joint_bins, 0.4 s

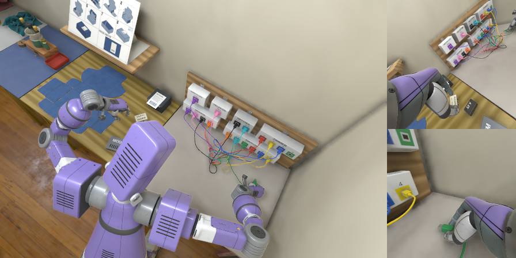R joints 61 93 -71 107 13 -54 166, 438 -565 14, 62 -1 -79, -1 -100 0, 6, tips 17 31 125, 15 61 125, 7 43 72, -10 40 64. L joints 84 59 -22 122 82 -94 15, 458 220 264, 0 -1 -100, -82 57 -1, 15, tips 15 -25 124, 15 -68 125, 6 -43 75, -10 -40 67. Torso joints 386. Base. Camera -66 -218 1251, 51 7 -86, 30 -95 10

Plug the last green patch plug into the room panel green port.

128 128 128 128 128 128 128 0 130 138 124 130 118 125 128 128 125 128 128 125 128 128 128 128 128 128 128 42 128 128 128 128 128 128 128 128 128 128 128 128 128 128 128 128
